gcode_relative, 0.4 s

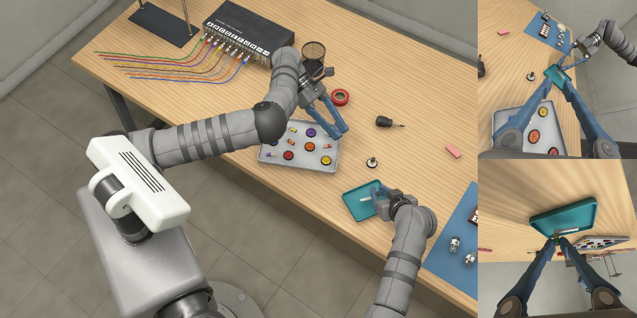R 663 -32 61, 18 68 -71, -97 26 0, 10. L 635 153 157, 23 -86 -46, -84 -41 34, 24. Camera 92 -465 1393, 17 47 -86, 89 -45 -7

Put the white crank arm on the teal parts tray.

T1 G91 G1 X1.0 Y0.6 Z-9.0 A-0.9 B0.8 C0.0 S0.5
T2 G91 G1 X0.0 Y0.0 Z0.0 A0.0 B0.0 C0.0 S23.5
